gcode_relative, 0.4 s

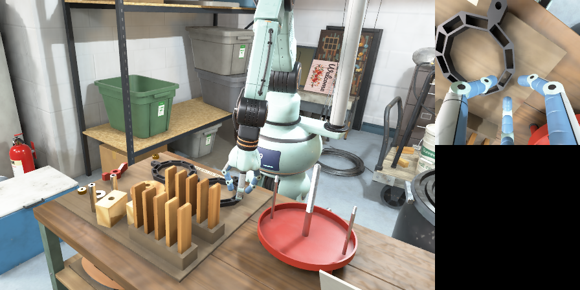R 411 98 49, 0 -9 -100, -2 100 -9, 42, tips 0 -29 147, 25 14 146, -25 14 146. Base. Camera 1120 529 549, -74 -54 -39, -60 80 4

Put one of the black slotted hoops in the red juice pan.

G91 G1 X-1.2 Y-2.0 Z-24.1 A0.0 B0.2 C0.0 S42.0
